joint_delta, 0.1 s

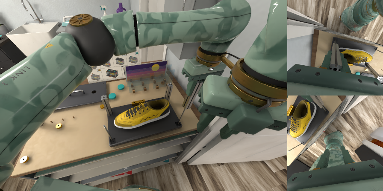R joints 120 37 -82 136 157 -112 147, 262 -122 1187, 0 0 -100, -17 -99 0, 38. L joints 108 -11 -90 66 139 -113 -41, 437 -123 1134, 0 0 -100, -41 91 0, 24. Torso joints 377. Base. Head 9 47. Camera 131 12 1413, 67 10 -73, 15 -99 0

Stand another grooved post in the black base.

L477502493509471518496476 B500500500
